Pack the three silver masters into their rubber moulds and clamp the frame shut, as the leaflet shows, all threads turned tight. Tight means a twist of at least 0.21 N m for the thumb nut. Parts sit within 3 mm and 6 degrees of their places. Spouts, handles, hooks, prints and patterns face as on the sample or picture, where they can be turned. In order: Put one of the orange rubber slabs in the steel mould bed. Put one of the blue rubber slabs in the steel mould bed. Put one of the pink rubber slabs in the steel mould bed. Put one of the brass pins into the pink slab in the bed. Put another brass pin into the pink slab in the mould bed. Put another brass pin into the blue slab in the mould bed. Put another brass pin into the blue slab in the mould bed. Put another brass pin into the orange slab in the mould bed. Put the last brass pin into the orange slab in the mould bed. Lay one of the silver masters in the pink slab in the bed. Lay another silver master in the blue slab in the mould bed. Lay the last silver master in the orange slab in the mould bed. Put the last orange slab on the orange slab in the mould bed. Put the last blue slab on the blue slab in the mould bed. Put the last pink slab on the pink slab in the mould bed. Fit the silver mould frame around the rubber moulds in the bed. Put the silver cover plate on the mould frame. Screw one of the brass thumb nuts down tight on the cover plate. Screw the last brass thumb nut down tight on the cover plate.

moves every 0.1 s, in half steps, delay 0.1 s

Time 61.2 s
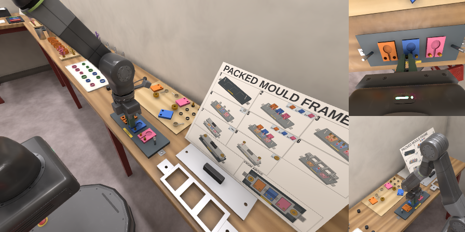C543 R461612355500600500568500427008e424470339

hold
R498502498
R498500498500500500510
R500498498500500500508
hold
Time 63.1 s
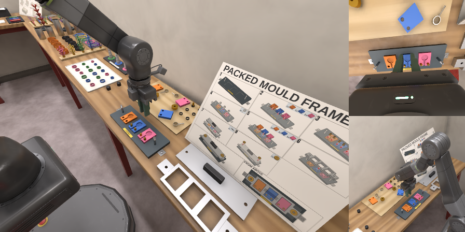C543 R476602364500600500568500427019e425470337

R590498550
R588500548
R588500548
R588498548
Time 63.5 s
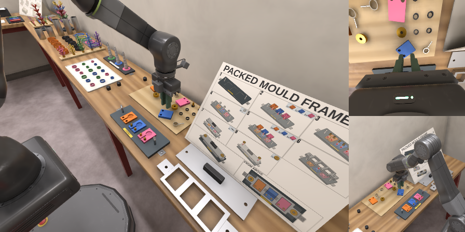C543 R496602375499600499568500427019e436478343

R586498547
R584500545
R573504540
R558506534
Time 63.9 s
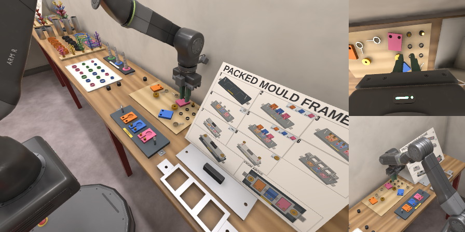C543 R515602385499600499568500427019e447489350

R541504524
R526506515
R515508508
R507508505
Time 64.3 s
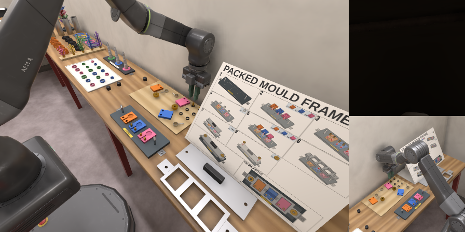C543 R524604390499600500568500427019e453497353

R502506502
hold
R498500498
hold
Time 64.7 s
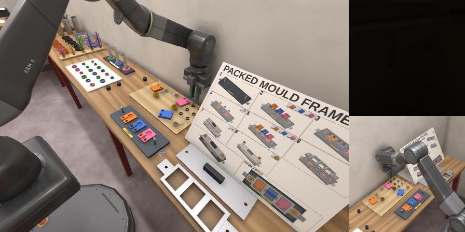C543 R525605391500600500568500427019e454499354

hold
hold
R498514500
R496530500
R496534500
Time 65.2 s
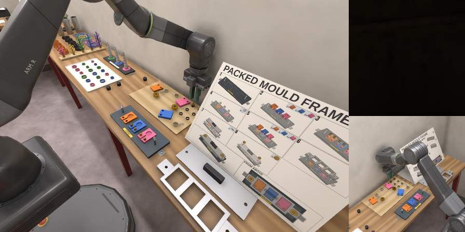C543 R524608391500600500568500427019e454499354

R498528498
R498514498
hold
R498498500
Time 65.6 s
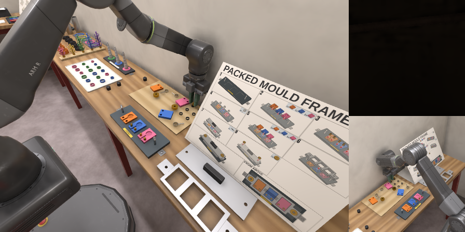C543 R524613391500600500568500427019e456502356

R498498500502500500481
hold
R500498498
hold
hold
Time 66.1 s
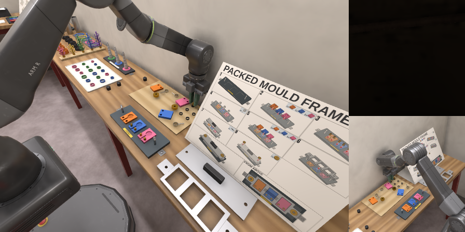C543 R524613391500600501568501427009e456502355

hold
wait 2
R498488500
R494474499
R471462489
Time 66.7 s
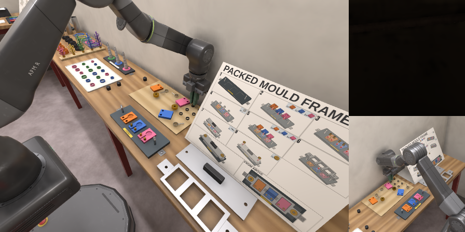C543 R524611391500600500568501427008e456502355

R443458476
R420466467
R405480460
R399492459
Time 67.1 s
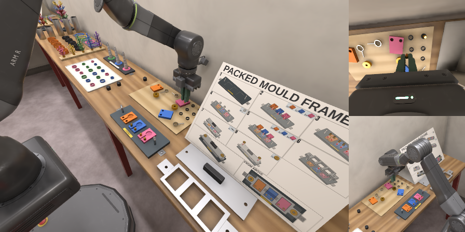C543 R511604385500600501568500427008e447491351

R399496459498500500500
R399498459
R399498457
R399498457
